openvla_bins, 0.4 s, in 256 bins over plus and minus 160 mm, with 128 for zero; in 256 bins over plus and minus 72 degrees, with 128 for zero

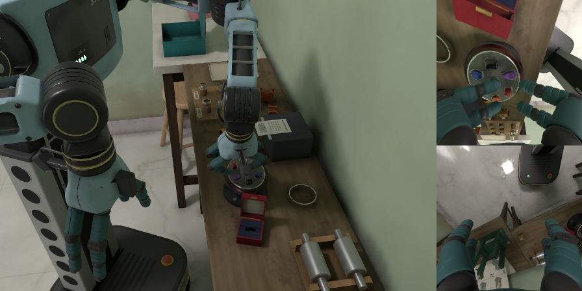R -152 121 566, 1 77 64, 32 -61 72, 112, tips 19 -66 131, 19 66 131, -19 66 131, -19 -66 131. L 40 53 925, -2 59 81, -99 11 -11, 24, tips 19 20 109, 19 -20 109, -19 -20 109, -19 19 109. Base. Camera 717, -1 -77 -64

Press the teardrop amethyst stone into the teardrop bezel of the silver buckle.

128 128 128 128 128 128 255 128 128 128 128 128 128 128 128 128 128 128 128 134 84 95 128 128 128 67 128 128 128 128 128 128 128 128 128 128 128 127 128 128 128
